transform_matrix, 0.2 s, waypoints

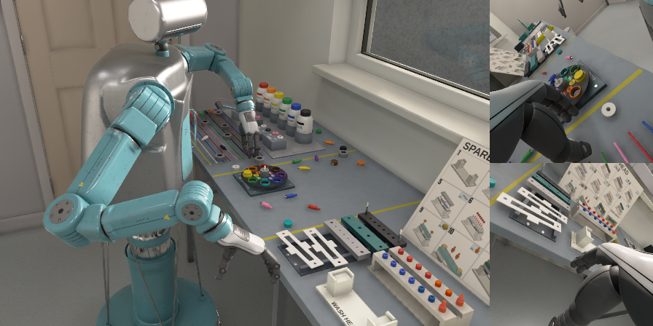R 321 -495 59, 0 0 -100, 100 0 0, 96, tips 15 -12 123, 23 106 124, 6 106 125. L 336 162 51, 0 0 -100, -40 92 0, 44, tips 15 -18 125, 24 -76 126, 6 -76 125. Base. Camera 302 -1274 725, 1 89 -45, 100 -1 1
right matrix: -0.001 1.000 0.000 0.321 1.000 0.001 0.000 -0.495 0.000 0.000 -1.000 0.059; gripper: 0.096; thumb: 0.015 -0.012 0.123; index: 0.023 0.106 0.124; middle: 0.006 0.106 0.125
left matrix: -0.916 -0.400 -0.001 0.336 -0.400 0.916 -0.005 0.162 0.003 -0.004 -1.000 0.051; gripper: 0.044; thumb: 0.015 -0.018 0.125; index: 0.024 -0.076 0.126; middle: 0.006 -0.076 0.125
base: 0.000 0.000 0.000

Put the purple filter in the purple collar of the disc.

right matrix: -0.001 1.000 -0.001 0.321 1.000 0.001 -0.001 -0.495 -0.001 -0.001 -1.000 0.059
left matrix: -0.913 -0.409 0.000 0.337 -0.409 0.913 0.000 0.211 0.000 0.000 -1.000 0.048; thumb: 0.015 -0.017 0.125
